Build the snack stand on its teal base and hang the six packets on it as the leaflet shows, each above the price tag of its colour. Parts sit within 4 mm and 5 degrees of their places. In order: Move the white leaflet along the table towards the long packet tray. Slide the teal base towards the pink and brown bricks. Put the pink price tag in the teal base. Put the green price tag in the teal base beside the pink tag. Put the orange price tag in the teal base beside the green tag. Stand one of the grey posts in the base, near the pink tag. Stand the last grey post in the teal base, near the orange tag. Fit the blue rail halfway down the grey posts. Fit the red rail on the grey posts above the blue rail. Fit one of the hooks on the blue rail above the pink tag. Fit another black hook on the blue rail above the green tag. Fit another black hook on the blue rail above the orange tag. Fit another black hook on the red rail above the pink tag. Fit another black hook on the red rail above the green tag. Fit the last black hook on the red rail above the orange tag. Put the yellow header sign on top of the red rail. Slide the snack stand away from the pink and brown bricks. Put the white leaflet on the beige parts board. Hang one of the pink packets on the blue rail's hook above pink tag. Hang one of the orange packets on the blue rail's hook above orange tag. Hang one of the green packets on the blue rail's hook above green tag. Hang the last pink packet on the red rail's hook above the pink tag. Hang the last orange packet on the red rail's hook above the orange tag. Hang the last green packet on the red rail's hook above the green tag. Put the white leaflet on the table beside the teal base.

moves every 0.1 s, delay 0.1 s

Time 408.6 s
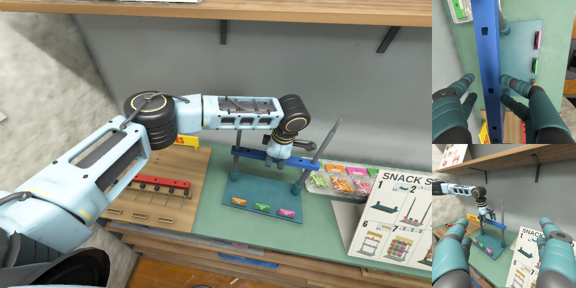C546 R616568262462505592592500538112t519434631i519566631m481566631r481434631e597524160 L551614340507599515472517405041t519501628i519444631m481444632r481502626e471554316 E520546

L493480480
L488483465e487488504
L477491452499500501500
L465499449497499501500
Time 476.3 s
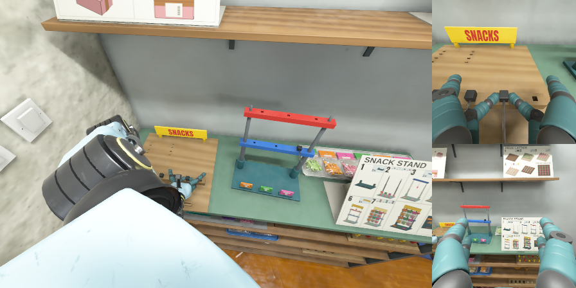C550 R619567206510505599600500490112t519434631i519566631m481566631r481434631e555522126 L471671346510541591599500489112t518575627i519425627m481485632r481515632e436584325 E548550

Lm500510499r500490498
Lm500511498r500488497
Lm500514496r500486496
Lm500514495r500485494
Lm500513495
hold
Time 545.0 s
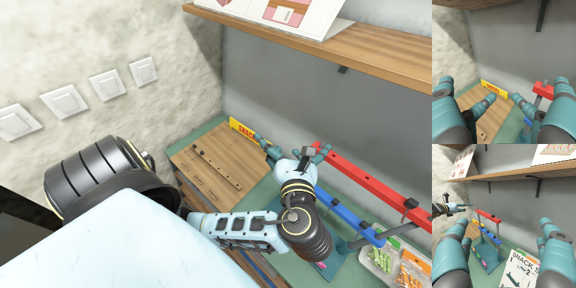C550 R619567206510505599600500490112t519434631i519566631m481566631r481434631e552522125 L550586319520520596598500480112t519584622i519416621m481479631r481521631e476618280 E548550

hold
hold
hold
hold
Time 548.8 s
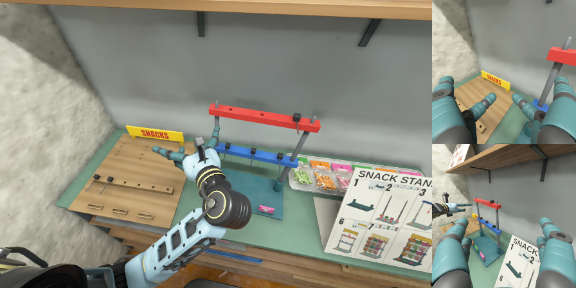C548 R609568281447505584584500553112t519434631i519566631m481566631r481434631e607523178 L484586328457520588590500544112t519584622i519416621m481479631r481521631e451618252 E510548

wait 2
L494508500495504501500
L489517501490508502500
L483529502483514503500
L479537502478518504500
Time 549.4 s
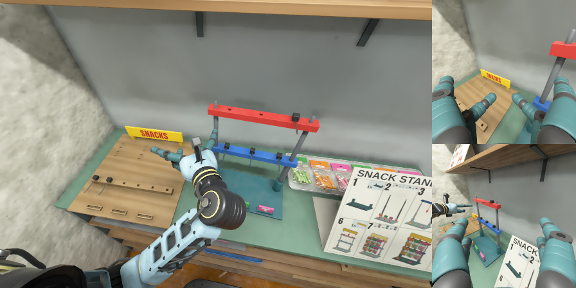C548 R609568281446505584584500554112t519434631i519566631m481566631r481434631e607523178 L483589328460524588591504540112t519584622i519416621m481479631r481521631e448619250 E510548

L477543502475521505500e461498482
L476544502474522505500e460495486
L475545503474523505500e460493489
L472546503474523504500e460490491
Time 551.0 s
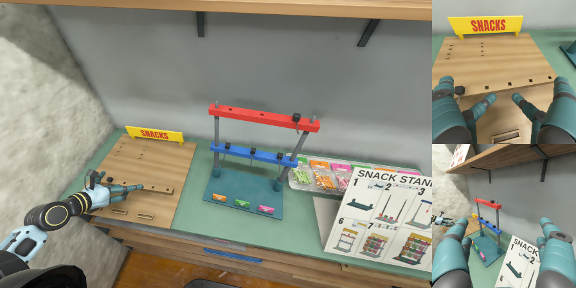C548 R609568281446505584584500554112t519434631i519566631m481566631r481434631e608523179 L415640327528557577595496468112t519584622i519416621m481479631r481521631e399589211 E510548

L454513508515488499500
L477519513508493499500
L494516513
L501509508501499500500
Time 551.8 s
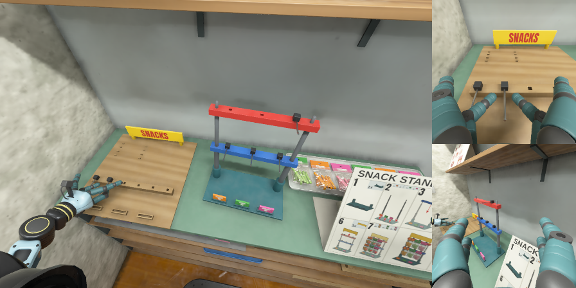C548 R609568281446505584584500554112t519434631i519566631m481566631r481434631e608523179 L395645331515540591599500484112t519584622i519416621m481479631r481521631e411601212 E510548

hold
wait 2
L501501501
hold
L501501501
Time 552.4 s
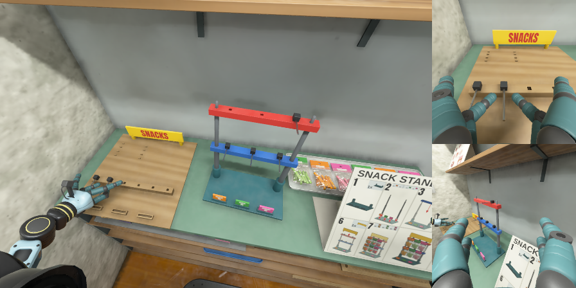C548 R609568281446505584584500554112t519434631i519566631m481566631r481434631e608523179 L396645331515540590599500484112t519584622i519416621m481479631r481521631e411601212 E510548

hold
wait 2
Lt500494504i500509505
Lt500491505
Li500508505
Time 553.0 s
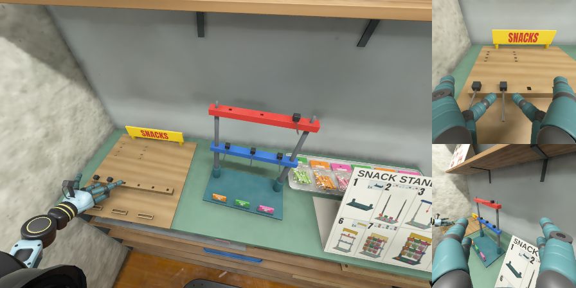C548 R609568281446505584584500554112t519434631i519566631m481566631r481434631e608523179 L396645331515540590599500484112t519582623i519419623m481479631r481521631e411601213 E510548

hold
hold
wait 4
L500502505
L501503510
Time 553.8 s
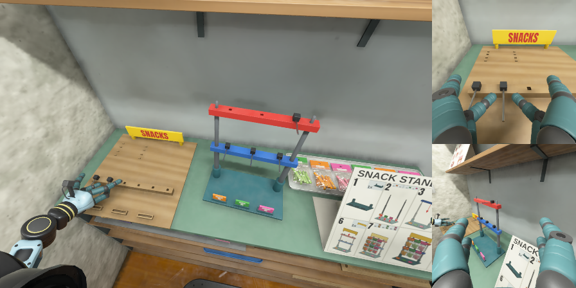C548 R609568281446505584584500554112t519434631i519566631m481566631r481434631e608523179 L396645331515540590599500484112t519575627i519425627m481479631r481521631e411601213 E510548

L502505514500499499500
L502506515
L502506515
L501505513
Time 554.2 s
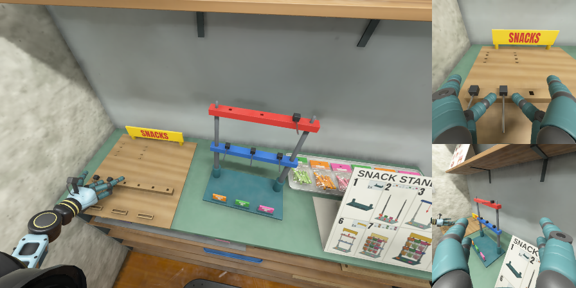C548 R609568281446505584584500554112t519434631i519566631m481566631r481434631e608523179 L396647336515540591599499484112t519575627i519425627m481479631r481521631e410603216 E510548

L501503508
hold
hold
hold
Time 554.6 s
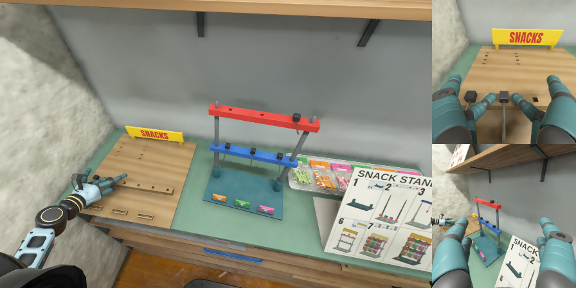C548 R609568281446505584584500554112t519434631i519566631m481566631r481434631e608523179 L397648339515540591599499484112t519575627i519425627m481479631r481521631e410604219 E510548

Lm500508500r500492500
hold
Lm500508500r500492500
Lm500505500r500494500
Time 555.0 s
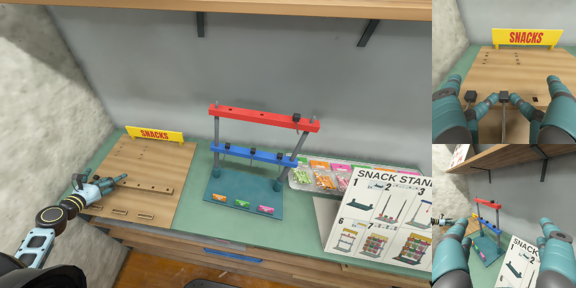C548 R609568281446505584584500554112t519434631i519566631m481566631r481434631e608523179 L397648339515540591599499484112t519575627i519425627m481485631r481516631e410604220 E510548

Lm500506500r500493500
Lm500509499r500491499
Lm500510499r500490499
Lm500512497r500488497
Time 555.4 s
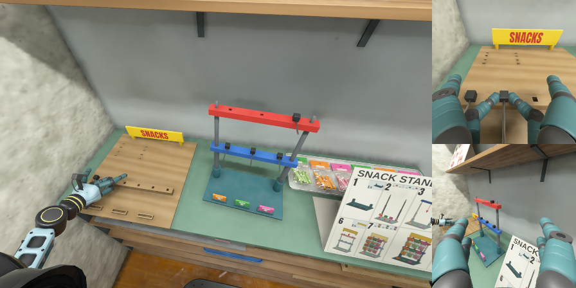C548 R609568281446505584584500554112t519434631i519566631m481566631r481434631e608523179 L397648339515540591599499484112t519575627i519425627m481486633r481514633e410604220 E510548

Lm500514495r500485494
Lr500486495
hold
hold
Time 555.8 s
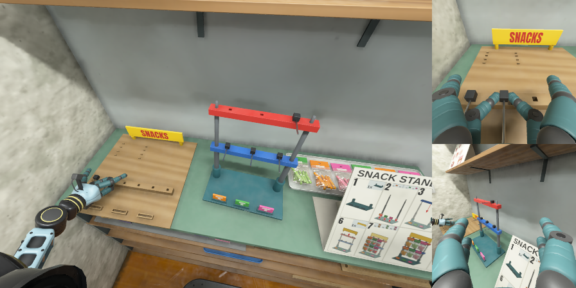C548 R609568281446505584584500554112t519434631i519566631m481566631r481434631e608523179 L397648339515540591599499484112t519575627i519425627m481487633r481514633e410604220 E510548

L500494501
L500487501
L500481501
L501477500
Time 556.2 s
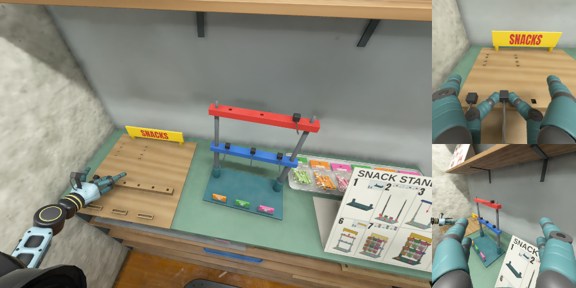C548 R609568281446505584584500554112t519434631i519566631m481566631r481434631e608523179 L397646339514540591599499485112t519575627i519425627m481487633r481514633e409603219 E510548

L507468500499501499500e477476493
L516459500497503499500e473471494
L535457501495507498500
L550460501493510497500
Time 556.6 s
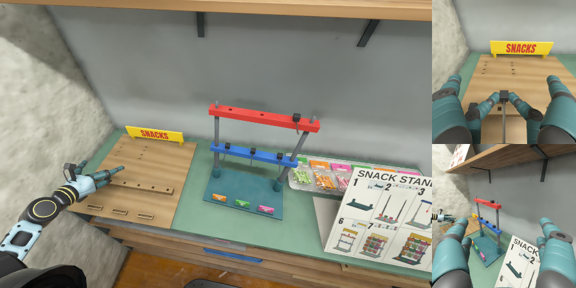C548 R609568281446505584584500554112t519434631i519566631m481566631r481434631e608523179 L400633339517542589598498482112t519575627i519425627m481487633r481514633e401595216 E510548

L560463502492512496500
L563464502492512495500
L564465502491512495500
L564465501491512495500
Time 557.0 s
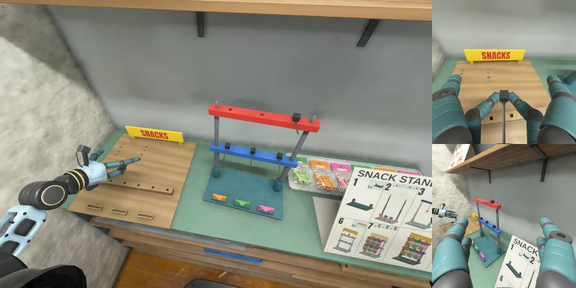C548 R609568281446505584584500554112t519434631i519566631m481566631r481434631e608523179 L422620340530549582595491470112t519575627i519425627m481487633r481514633e398592218 E510548

L564465501492512496500e486498536
L564465501492511497500
L564464500493510499500
L564463500495509500500
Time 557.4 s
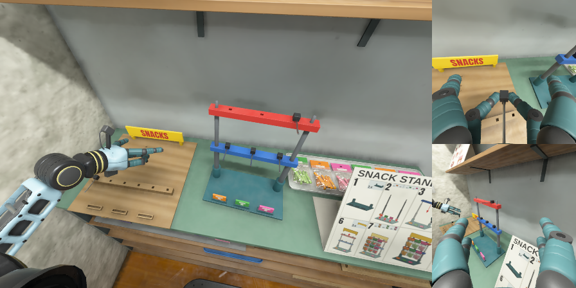C548 R609568281446505584584500554112t519434631i519566631m481566631r481434631e608523179 L446607340543556571590484459112t519575627i519425627m481487633r481514633e393592230 E510548

L564462500497508501500
L563462500498507503500
L562462500498506504500
L561461500499505505500
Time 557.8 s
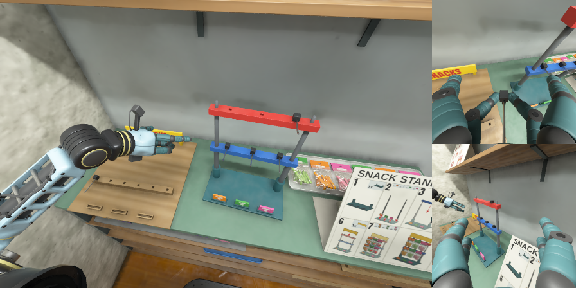C548 R609568281446505584584500554112t519434631i519566631m481566631r481434631e608523178 L469594340547560565586484452112t519575627i519425627m481487633r481514633e390589252 E510548

L562460499501503504500
L563460497503501504500
L564460493505499503500
L564460490507496502500
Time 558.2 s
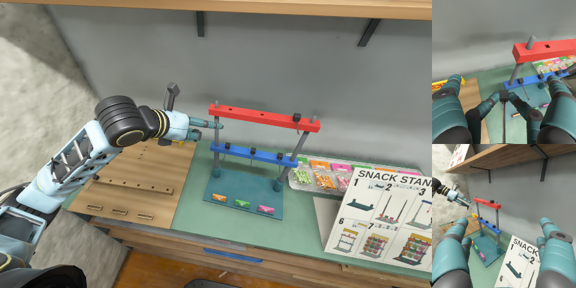C548 R609568281447505584584500554112t519434631i519566631m481566631r481434631e608523178 L491580340544562565586490451112t519575627i519425627m481487633r481514633e405590280 E510548

L562460486510491501500
L561460483513488499500
L560461481515485498500
L557464483516484497500e576470521
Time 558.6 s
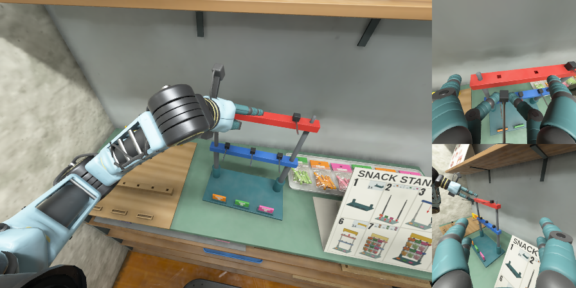C548 R609568281446505584584500554112t519434631i519566631m481566631r481434631e607523178 L514566336535553577592497460112t519575627i519425627m481487633r481514633e432586299 E510548

L548474495513487498500e558473512
L537485510509491498500e538480505
L523496521505496499500
L513502523
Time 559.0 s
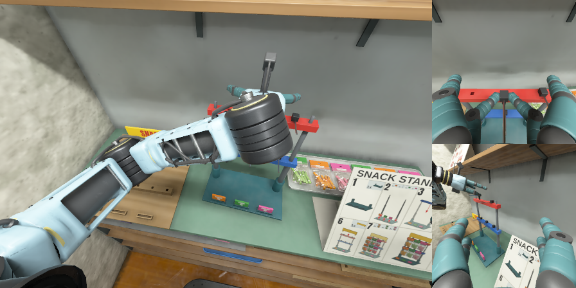C548 R608568281446505584584500554112t519434631i519566631m481566631r481434631e607523178 L530558337522541588597500476112t519575627i519425627m481487633r481514633e455577305 E510548

L504503516
L500502508
hold
hold
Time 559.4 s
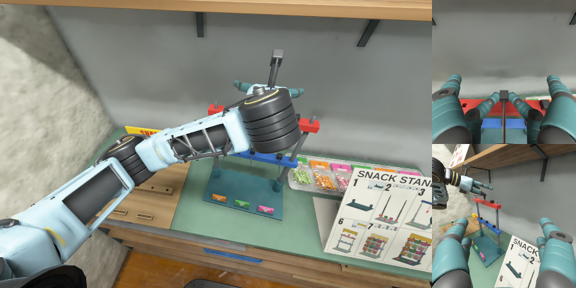C548 R608568281446505584584500554112t519434631i519566631m481566631r481434631e607523178 L533558342522540589597500476112t519575627i519425627m481487633r481514633e457576305 E510548

hold
hold
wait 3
L498499498
L497499497
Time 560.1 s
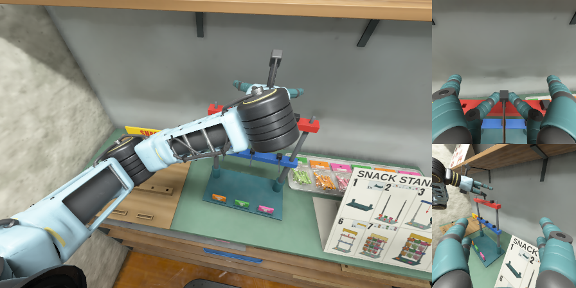C548 R609568281446505584584500554112t519434631i519566631m481566631r481434631e607523178 L533558342523540589597500475112t519575627i519425627m481487633r481514633e456577305 E510548

hold
hold
hold
L499501498
L499503496501501499500
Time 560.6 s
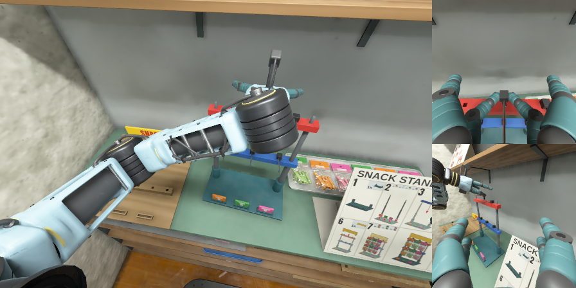C548 R609568281446505584584500554112t519434631i519566631m481566631r481434631e607523178 L533558342523540589597500475112t519575627i519425627m481487633r481514633e456577305 E510548

hold
hold
L498502499
L499503499
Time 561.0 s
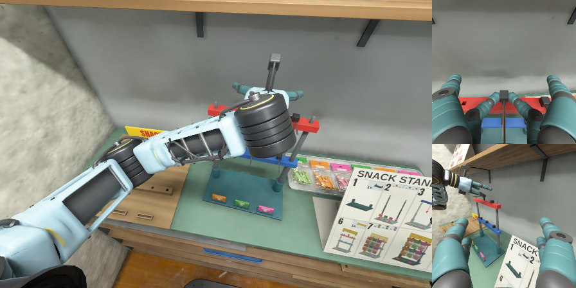C548 R609568281446505584584500554112t519434631i519566631m481566631r481434631e607523178 L533559341524539589597499475112t519575627i519425627m481487633r481514633e455578305 E510548

L499504499
L499504499
hold
L498501499
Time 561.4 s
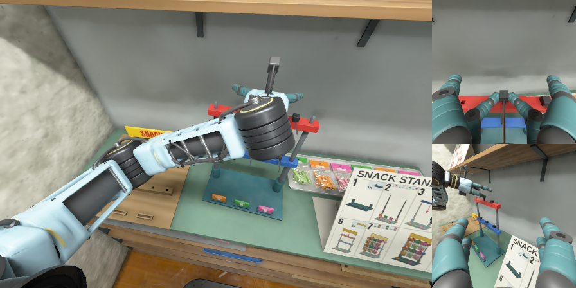C548 R609568281446505584584500554112t519434631i519566631m481566631r481434631e607523178 L533561341524539589597499474112t519575627i519425627m481487633r481514633e455578304 E510548

hold
hold
hold
L499505499
L499510499
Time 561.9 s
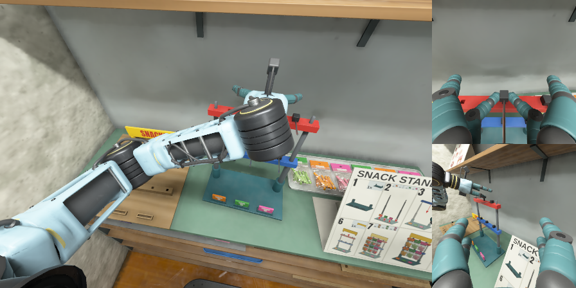C548 R609568281446505584584500554112t519434631i519566631m481566631r481434631e607523178 L533561341524539589597499474112t519575627i519425627m481487633r481514633e455579304 E510548

L498511499
L498508499
L498505499
hold
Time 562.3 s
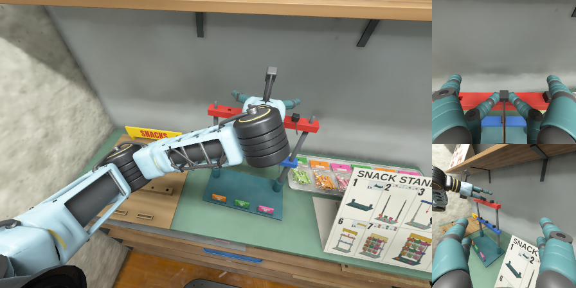C548 R609568281446505584584500554112t519434631i519566631m481566631r481434631e607523178 L533565341524539589597499475112t519575627i519425627m481487633r481514633e454581303 E510548

hold
hold
Lm500493500r500507500
Lm500491500r500509500
Lm500492499r500508499
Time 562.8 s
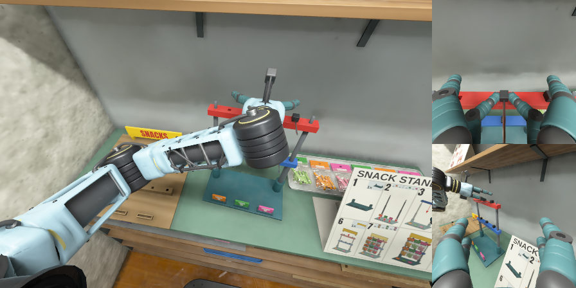C548 R609568281446505584584500554112t519434631i519566631m481566631r481434631e607523178 L533565341524539589597499474112t519575627i519425627m481486633r481514633e453581303 E510548

Lm500492499r500507499
Lm500498499r500502499
Lm500500499r500500499
Lr500498499
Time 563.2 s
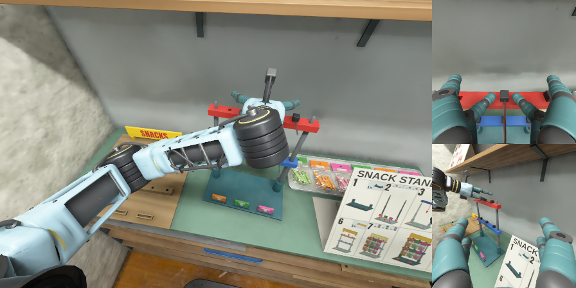C548 R609568281446505584584500554112t519434631i519566631m481566631r481434631e607523178 L533565341524539589597499474112t519575627i519425627m481478632r481522632e454581303 E510548

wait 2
L497497493e501497502
L496494486e502496502
L494491479502500499500
L492490474503500499500e506504497
L492491474503499499500e509511493
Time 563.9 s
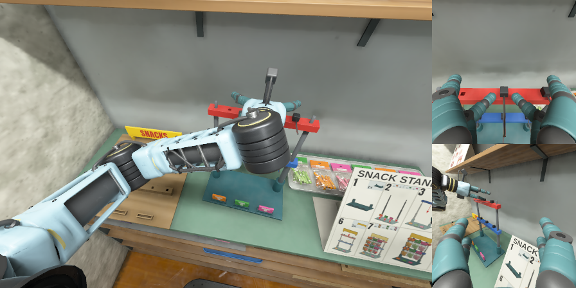C548 R609568281446505584584500554112t519434631i519566631m481566631r481434631e607523178 L532563337524538589597499474112t519575627i519425627m481478632r481521632e454580304 E510548

L493492477503499499500e511513491
L495495486e508509494
L497498493e504505497
hold
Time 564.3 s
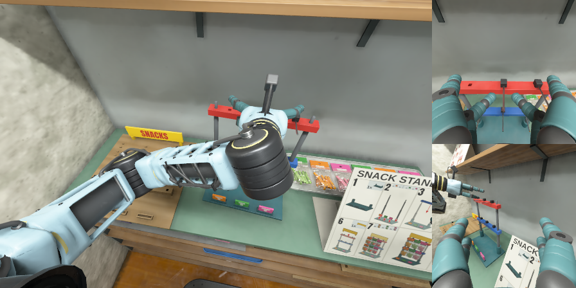C548 R609568281446505584584500554112t519434631i519566631m481566631r481434631e607523178 L530561329524534591597499474112t519575627i519425627m481478632r481521632e457584302 E510548

hold
hold
hold
L499499499e507514490
Le515528478
